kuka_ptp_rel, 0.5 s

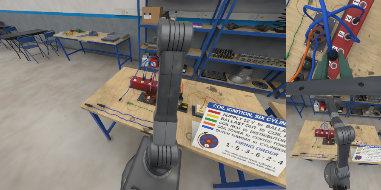R joints -18 37 46 14 99 -100, 614 168 326, -11 21 -97, 87 49 1, 19. Torso joints 453. Base. Head 22 44. Camera -91 31 658, 67 26 -70, 37 -93 0

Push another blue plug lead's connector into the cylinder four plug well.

PTP_REL {A1 6.29, A2 10.50, A3 -1.70, A4 10.26, A5 -2.64, A6 -8.16}
GRIP(0.0)
